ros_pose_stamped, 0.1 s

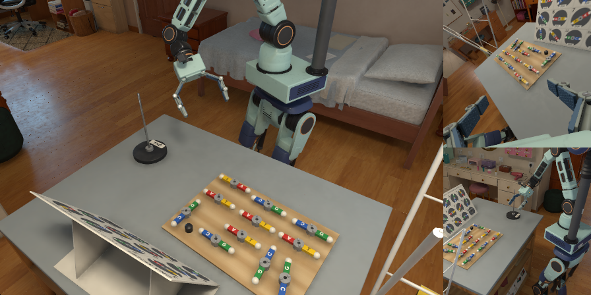R 437 133 1068, 3 75 -66, 97 -19 -18, 138. Base. Camera 892 942 1641, -42 -66 -63, -84 55 -2
pose: {position: {x: 0.4369, y: 0.1335, z: 1.0683}, orientation: {x: -0.725, y: -0.549, z: -0.263, w: 0.321}}
gripper: {position: 0.1380}
base: {forward: 0.0000, left: 0.0000, turn_left: 0.000}

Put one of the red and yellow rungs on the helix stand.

pose: {position: {x: 0.4562, y: 0.1678, z: 1.0419}, orientation: {x: -0.793, y: -0.503, z: -0.226, w: 0.260}}
base: {forward: -0.0002, left: -0.0001, turn_left: 0.000}
